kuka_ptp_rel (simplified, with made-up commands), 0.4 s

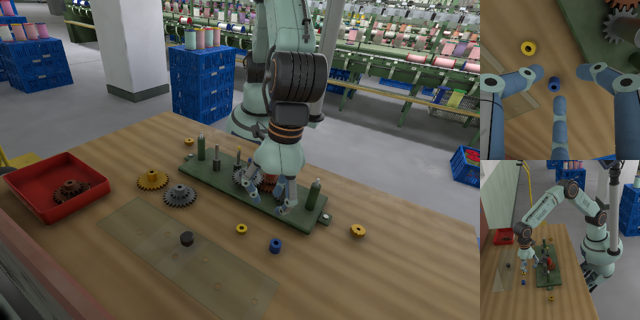R joints -34 32 79 -6 61 -84, 462 313 93, -1 -1 -100, -51 86 0, 43, tips 0 -29 147, 26 15 147, -25 14 147. Torso joints 227. Base. Camera 841 449 446, -72 -42 -55, -54 84 8

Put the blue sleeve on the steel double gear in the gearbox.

PTP_REL {A1 -0.77, A2 9.97, A3 -12.11, A4 0.01, A5 2.20, A6 0.54}
